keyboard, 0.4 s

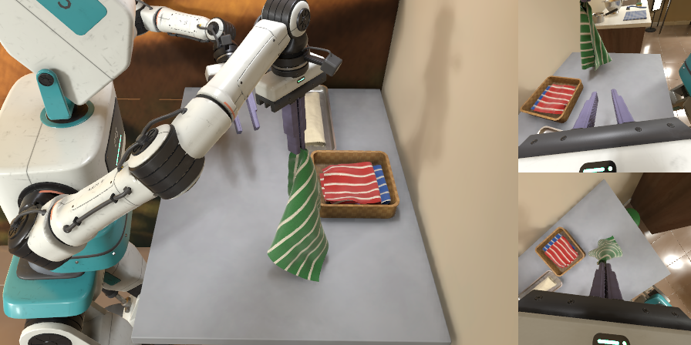R 72 621 738, 11 99 -4, -73 6 -68, 3. L -28 765 980, 27 57 -78, -95 1 -32, 33. Base. Camera 938, 0 68 73, 100 0 0

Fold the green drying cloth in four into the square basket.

R> a26 r29 w12 l1 x1 L> a2 f1 s7 k1 q2
